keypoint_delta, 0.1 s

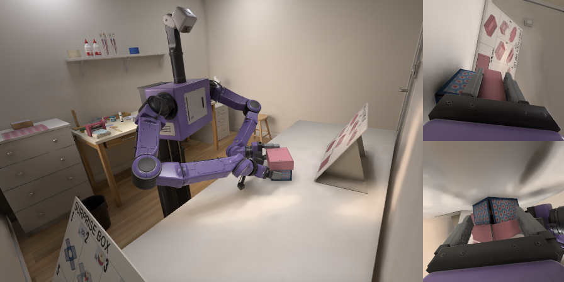R 209 499 819, 69 50 53, -61 0 80, 94. L 284 469 952, 99 -1 -12, 0 -100 2, 47. Camera 552, -3 37 93, 100 9 0

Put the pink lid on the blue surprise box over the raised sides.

R482490487500500501499501501 L501502500501512500501490501
